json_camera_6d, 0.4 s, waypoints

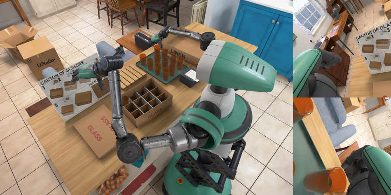R 87 -434 1604, 20 38 90, -90 -28 32, 41, tips 14 8 124, 15 84 125, 6 44 74, -10 40 66, -21 39 60. L -248 -67 840, -20 56 80, 90 42 -7, 96, tips 15 12 123, 21 -106 124, 4 -106 125, -13 -107 122, -28 -104 102. Base. Camera 1029, -5 -66 -75
{"right": {"position": [0.087, -0.434, 1.604], "rotation": [-0.375, 0.881, -0.289, -0.905, -0.281, 0.320], "gripper": 0.041, "thumb": [0.014, 0.008, 0.124], "index": [0.015, 0.084, 0.125], "middle": [0.006, 0.044, 0.074], "ring": [-0.010, 0.040, 0.066], "little": [-0.021, 0.039, 0.060]}, "left": {"position": [-0.248, -0.067, 0.840], "rotation": [0.383, -0.711, 0.589, 0.902, 0.425, -0.074], "gripper": 0.096, "thumb": [0.015, 0.012, 0.123], "index": [0.021, -0.106, 0.124], "middle": [0.004, -0.106, 0.125], "ring": [-0.013, -0.107, 0.122], "little": [-0.028, -0.104, 0.102]}, "base": [0.000, 0.000, 0.000]}

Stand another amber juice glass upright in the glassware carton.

{"right": {"position": [0.087, -0.427, 1.612], "rotation": [-0.376, 0.881, -0.287, -0.905, -0.283, 0.316], "gripper": 0.034, "thumb": [0.014, 0.014, 0.124], "index": [0.016, 0.077, 0.125], "middle": [0.006, 0.044, 0.074], "ring": [-0.010, 0.041, 0.066], "little": [-0.021, 0.039, 0.060]}, "left": {"position": [-0.247, -0.067, 0.839], "rotation": [0.383, -0.711, 0.589, 0.902, 0.425, -0.074], "gripper": 0.096, "thumb": [0.015, 0.012, 0.123], "index": [0.021, -0.106, 0.124], "middle": [0.004, -0.106, 0.125], "ring": [-0.013, -0.107, 0.122], "little": [-0.028, -0.104, 0.102]}, "base": [0.000, 0.000, 0.000]}
